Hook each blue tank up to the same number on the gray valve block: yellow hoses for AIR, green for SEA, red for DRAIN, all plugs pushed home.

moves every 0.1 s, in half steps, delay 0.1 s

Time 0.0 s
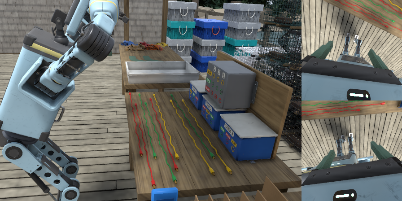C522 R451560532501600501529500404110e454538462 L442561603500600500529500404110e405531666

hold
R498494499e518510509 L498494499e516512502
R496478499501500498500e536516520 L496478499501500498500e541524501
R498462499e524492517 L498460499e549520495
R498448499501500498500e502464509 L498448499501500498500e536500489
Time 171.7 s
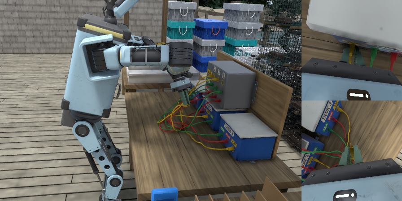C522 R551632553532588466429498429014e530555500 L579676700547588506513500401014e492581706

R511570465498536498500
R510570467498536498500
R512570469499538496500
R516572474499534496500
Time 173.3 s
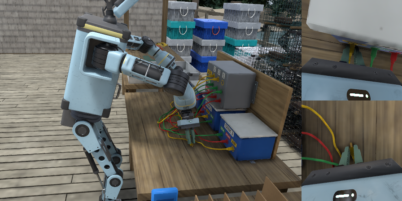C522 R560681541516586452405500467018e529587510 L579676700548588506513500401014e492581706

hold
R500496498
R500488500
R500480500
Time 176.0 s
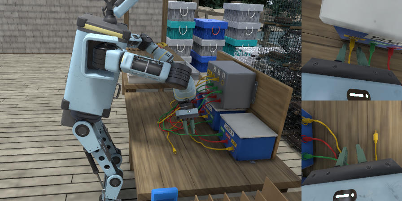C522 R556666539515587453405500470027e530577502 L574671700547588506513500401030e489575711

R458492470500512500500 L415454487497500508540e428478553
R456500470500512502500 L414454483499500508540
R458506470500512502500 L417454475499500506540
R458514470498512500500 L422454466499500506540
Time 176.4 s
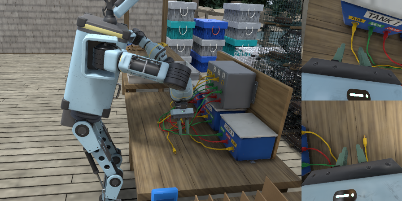C522 R547663533510587451402500479027e528576495 L556660697542590505513500401047e474569722

R459520472498512500500 L427452456499500508540
R467528477500510500500 L432448449499500508534
R474536480500508500500 L439448444499500508500
R483536488 L448454447499500508500e490482503
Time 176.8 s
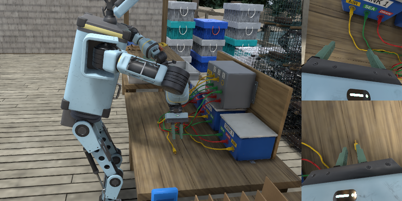C522 R538668527506586450401500488027e525579490 L540649688538592505513500401105e463565727

R493530495500502500500 L458460452499500506500e498482500
R498520500 L472472466499500504500
R498514500 L483484480499500504500
L493490491
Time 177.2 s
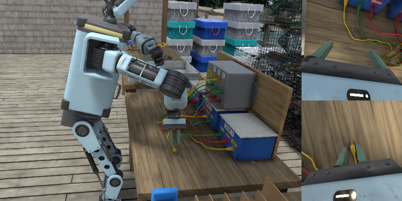C522 R536674525505586450401500490027e525583490 L531640678535594505513500401110e461562727

R500502500
hold
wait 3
L500500498
L502500498
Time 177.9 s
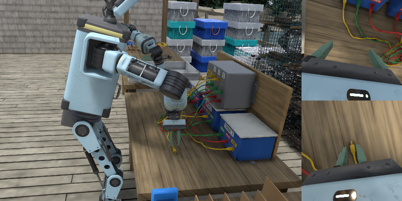C522 R536675525505586450401500490027e525583490 L530639677534594505513500401110e461561727

hold
hold
hold
R500506500502500500500
R500514500502498500500
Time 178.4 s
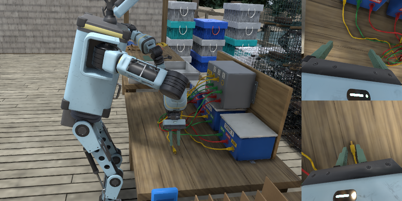C522 R536675525505586450401500490027e525583490 L530639676534594505513500401110e462561727

R500522498504496501500
R500528500506496501500
R498530500
R498526500
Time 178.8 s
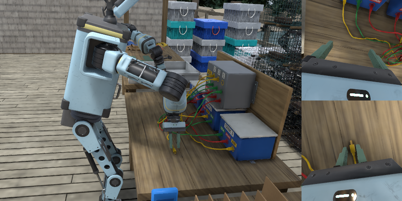C522 R536679525506588453401500488027e524585490 L530639676534594505513500401110e462561727

R500518500
R500512500
hold
hold
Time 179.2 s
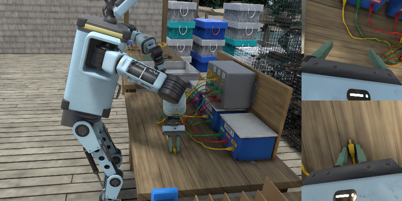C522 R536684525506588453401500488027e524588491 L530639676534594505513500401110e462561727

R500504500500500500473
hold
hold
R496504499
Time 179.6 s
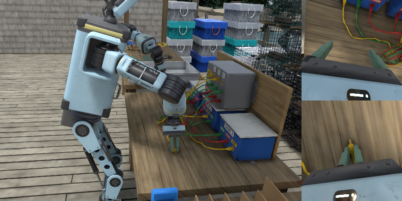C522 R537684525507588453401501488015e524588491 L530639676534594505513500401110e462561727

hold
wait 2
R496490503e504488503
R494472511502498502500
R499446522502492500500
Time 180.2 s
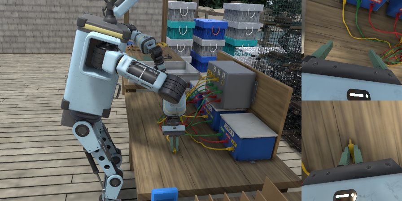C522 R536683525506588453401500488014e524587491 L530639676534594505513500401110e462561727

R496428528500484500500
R498420530500474500500
R498422530498468500500
R496422530498464500500
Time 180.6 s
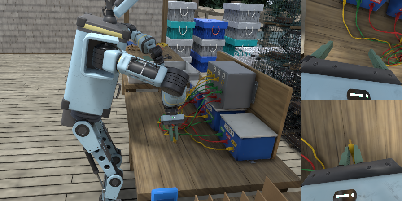C522 R535668531512588455403501475014e526578491 L530639676534594505513500401110e462561727

R496422532500462502500
R496420532500464502500e507444507
R494422531500464500500
R498422534500464500500
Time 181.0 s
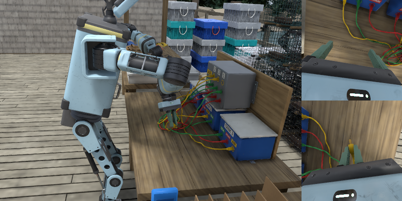C522 R534651538524588459414500449014e527567492 L530639676534594505513500401110e462561727

R499424536500464500500
R505424541500464500500
R513426542500464500500
R520430545500464500500
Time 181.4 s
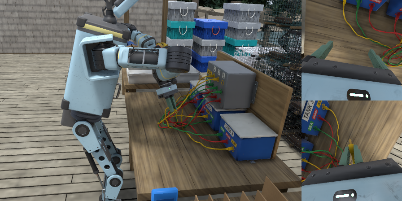C522 R534633546535588468432501427014e528556493 L530639676534594505513500401110e462561727

R526434548500464500500
R533438553500464500500
R541442556500464500500
R547450555500464500500e496466516
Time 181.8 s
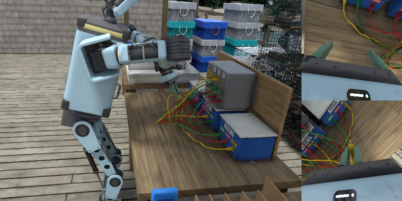C522 R539618557543588479455501411014e527546496 L530639676534594505513500401110e462561727

R553456553500464500500
R557462554500462500500
R562468551500462500500
R568476547500464500500
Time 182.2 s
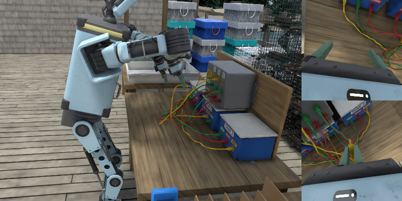C522 R551608569548587491482500402014e527541499 L530639676534594505513500401110e462561727

R573484542500464500500
R580496535500468500500
R585506527500476500500
R590514522
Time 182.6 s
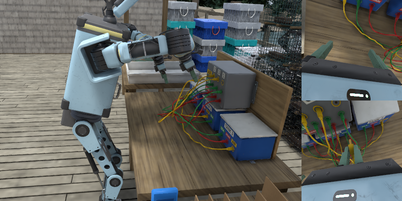C522 R567604578548588504508500400014e528542501 L530639676534594505513500401110e462561727

R592516518500496498500e513518536
R581514513 L500500500
R565508509
R544504506
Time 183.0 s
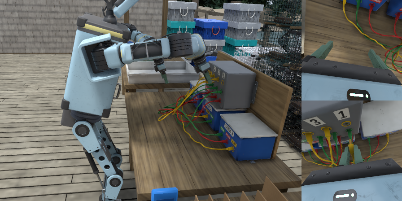C522 R587608583548587506514500401014e531547509 L530639676534594505513500401110e462561727

R526504503
hold
hold
hold
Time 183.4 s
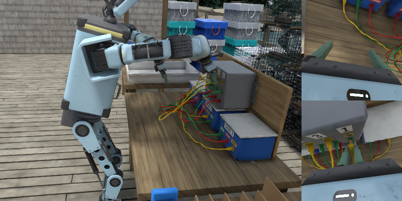C522 R593608584548587507514500401014e532549512 L530639676534594505513500401110e462561727

hold
hold
hold
R508500503500500498500
R514500504501500496500
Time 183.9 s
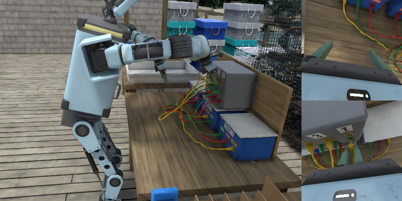C522 R593608584549587507514500401014e532549512 L530639676534594505513500401110e462561727

R516500504
R514500504
R514500502
R514500502
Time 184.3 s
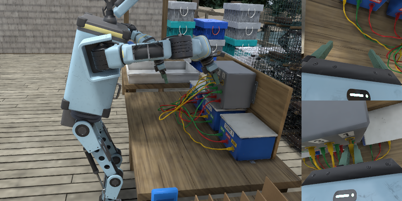C522 R597608584550586507514500401014e532549514 L530639676534594505513500401110e462561727

R514498502
R514498502
R520498503
R526498501
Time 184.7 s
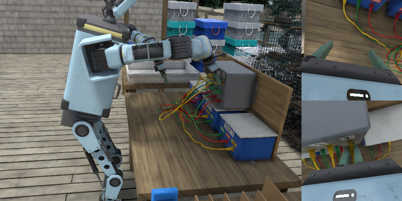C522 R598608585549587507514500401014e532550515 L530639676534594505513500401110e462561727

R530498502
R534498502
R542500503
R548500504
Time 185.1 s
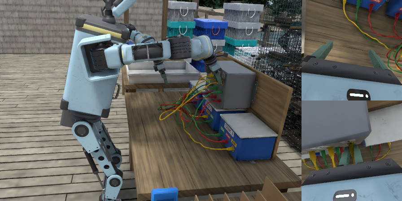C522 R599608585547588506514499401014e533551517 L529638676534594505513500401110e462561727

R550500503
hold
hold
hold
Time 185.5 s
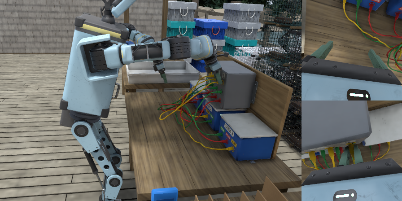C522 R600608585546589505514499401015e533552519 L529638676534594505513500401110e462561727

hold
R542498503
hold
hold
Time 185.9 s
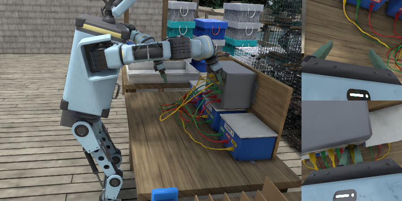C522 R601609585546588506514499401015e533552519 L529638676534594505513500401110e462561727

R532498502
R524498501
hold
hold
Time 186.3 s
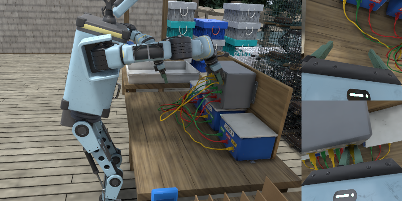C522 R601609585547588506514499401015e533551518 L530638676534594505513500401110e462561727

R528496504
R534496504
R540496503
R544496504
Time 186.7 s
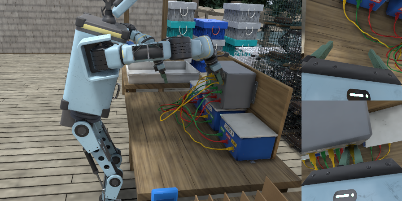C522 R601609585547588506514499401015e533552518 L529638676534594505513500401110e462561727

hold
hold
hold
R528498502
R514498502
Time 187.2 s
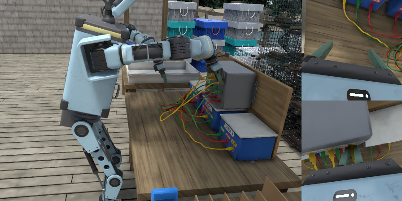C522 R601609585546588506514499401015e533552519 L529638676534594505513500401110e462561727

R504498501
R498498502
R498498502
hold
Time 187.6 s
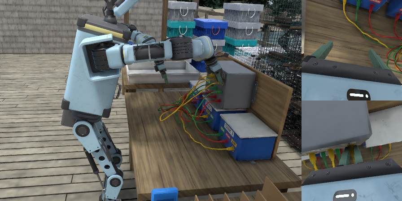C522 R601609585549587506514500401015e533551517 L530639676534594505513500401110e462561727

R498496502500500498500
hold
R498498502500500498516
hold
R496498499
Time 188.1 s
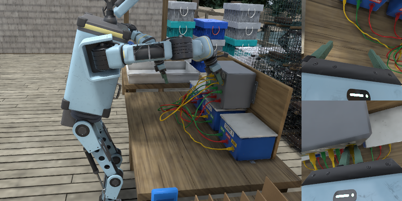C522 R601609585550586507513500401019e533551516 L530639676534594505513500401110e462561727

hold
R500500500
R492490499
R480478497500500502500
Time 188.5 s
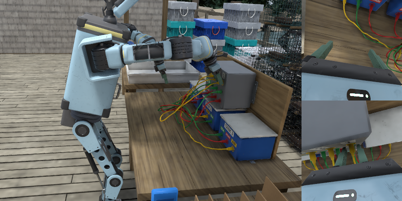C522 R600609585550586507513500401031e532551516 L530639676534594505513500401110e462561727

R456466494499500504500
R431464491499500506500
R415472487499500506500e485464460
R409488484499500506540e485470462
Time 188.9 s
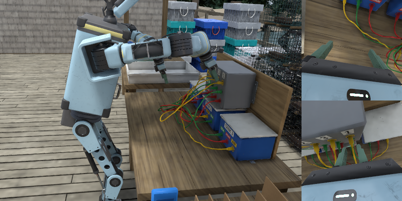C522 R591602584548587506514500401031e531546511 L530639676534594505513500401110e462561727

R409500474499500506540
R416506461499500508540
R427508442499500508540
R439508427499500508540
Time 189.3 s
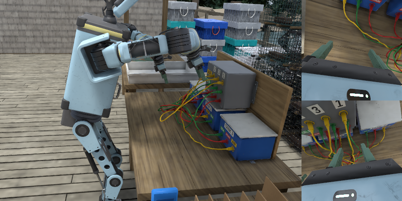C522 R571601578545589506514500401062e527541500 L530639676534594505513500401110e462561727

R450512417499500508534
R457512412499502508500
R463510410499500506500e452506417
R468510409499500506500
